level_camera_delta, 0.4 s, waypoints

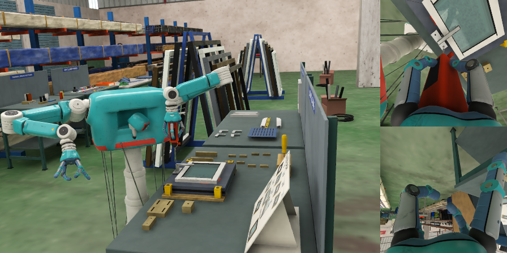R -530 538 1459, 19 83 -53, 86 -40 -31, 22, tips 0 -18 111, 96 0 109, 0 17 111, -90 0 114. L -106 450 1779, 1 100 0, 100 -1 -9, 35, tips 0 23 122, 24 0 122, 0 -25 122, -24 0 122. Base. Camera 712, -1 22 97, 100 5 0

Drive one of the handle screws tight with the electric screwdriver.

R500500500500500500499t500501500i501500499m500500500r496500497 L497526500500500501485t500468478i458499467m500543466r542499467 B501500500
